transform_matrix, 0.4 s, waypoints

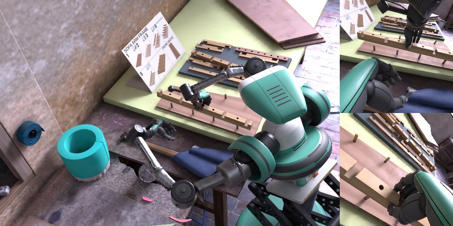R 561 51 132, -5 -4 -100, 29 -96 2, 18, tips 17 32 124, 22 69 126, 4 61 123, -12 70 121, -27 62 109. L 499 295 172, -48 -46 -75, -70 71 1, 31, tips 15 -24 124, 22 -70 126, 4 -70 125, -13 -71 121, -27 -72 109. Base. Camera -406 944 1445, 57 -41 -71, -68 -73 -12
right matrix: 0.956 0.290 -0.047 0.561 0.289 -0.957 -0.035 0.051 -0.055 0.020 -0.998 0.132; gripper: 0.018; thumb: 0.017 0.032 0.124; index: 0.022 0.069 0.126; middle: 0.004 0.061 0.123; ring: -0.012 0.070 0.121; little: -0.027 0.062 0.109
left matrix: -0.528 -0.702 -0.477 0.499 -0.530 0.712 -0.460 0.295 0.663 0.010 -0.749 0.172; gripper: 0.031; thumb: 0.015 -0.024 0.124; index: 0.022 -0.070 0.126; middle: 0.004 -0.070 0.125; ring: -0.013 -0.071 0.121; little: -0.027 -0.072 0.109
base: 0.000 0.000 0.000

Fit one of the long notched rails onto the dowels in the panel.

right matrix: 0.954 0.291 -0.074 0.560 0.286 -0.956 -0.070 0.052 -0.091 0.046 -0.995 0.127; gripper: 0.003; thumb: 0.016 0.054 0.115; index: 0.021 0.051 0.121; middle: 0.005 0.062 0.124; ring: -0.012 0.065 0.120; little: -0.028 0.063 0.109
left matrix: -0.529 -0.702 -0.477 0.499 -0.530 0.712 -0.460 0.295 0.663 0.009 -0.749 0.172; gripper: 0.032; middle: 0.003 -0.070 0.125; little: -0.027 -0.073 0.109
